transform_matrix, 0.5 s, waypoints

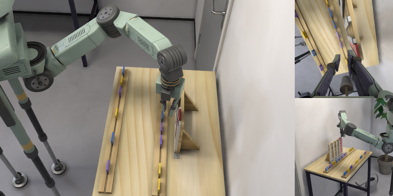R 653 -325 259, 1 0 -100, 77 -64 1, 20. Base. Camera 367 -939 1156, 20 59 -78, 95 -32 0
matrix: 0.640 0.769 0.006 0.653 0.769 -0.640 -0.004 -0.325 0.001 0.007 -1.000 0.259; gripper: 0.020
base: 0.000 0.000 0.000

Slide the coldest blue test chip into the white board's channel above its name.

matrix: 0.995 -0.104 -0.005 0.577 -0.104 -0.995 -0.003 -0.299 -0.005 0.004 -1.000 0.219; gripper: 0.019
base: 0.001 0.000 0.000
